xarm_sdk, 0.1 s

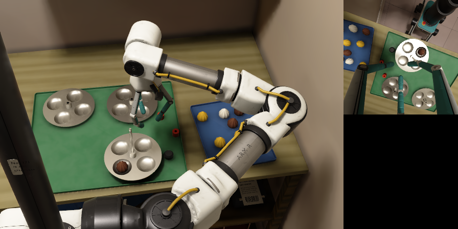R 489 -182 186, -1 0 -100, 12 99 0, 45, tips 0 -29 199, 25 15 199, -25 14 200. Base. Camera -328 -182 1164, 64 -6 -76, -8 -100 1
arm.set_servo_cartesian([489.1, -182.2, 186.1, 179.8, -0.4, 173.1])
arm.set_gripper_position(218)
arm.move_thumb(0.0, -29.0, 199.2)
arm.move_index(25.2, 14.7, 199.2)
arm.move_middle(-24.6, 14.2, 199.6)
base.move(0.0, 0.0, 0.0)

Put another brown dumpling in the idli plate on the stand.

arm.set_servo_cartesian([523.6, -238.0, 157.0, 180.1, 0.2, 179.3])
arm.move_index(25.3, 14.7, 199.1)
arm.move_middle(-23.7, 14.1, 198.8)
base.move(0.1, -0.1, 0.0)
